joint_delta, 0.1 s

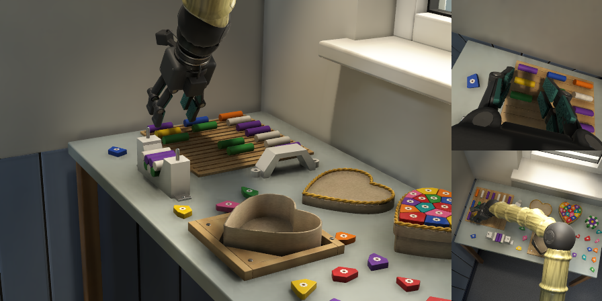R joints 116 17 36 90 -21 -20 129, 867 18 868, 22 52 -82, 92 -39 0, 58. Torso joints 615. Camera -123 -899 1295, 73 58 -35, 63 -78 1

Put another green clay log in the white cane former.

R496499498501500509498499
